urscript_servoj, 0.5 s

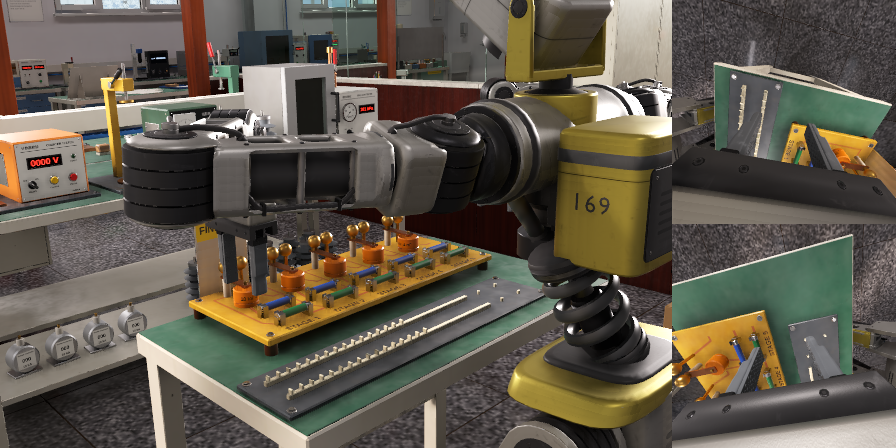R joints 77 75 -71 127 92 -97 140, 338 -296 149, -1 0 -100, -100 -1 1, 60. L joints 108 78 -104 128 -85 90 -40, 332 303 148, 0 0 -100, 100 1 0, 60. Torso joints 389. Base. Camera -460 820 483, 73 -63 -27, -66 -75 -3
servoj([1.3491, 1.3141, -1.2403, 2.2092, 1.5998, -1.7005, 2.4473]) # right
rq_move(115) # right
servoj([1.8806, 1.3596, -1.8235, 2.2266, -1.4873, 1.5677, -0.7063]) # left
rq_move(115) # left
set_torso([0.389])
set_base([0.000, 0.000, 0.0000])

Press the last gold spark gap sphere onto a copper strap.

halt
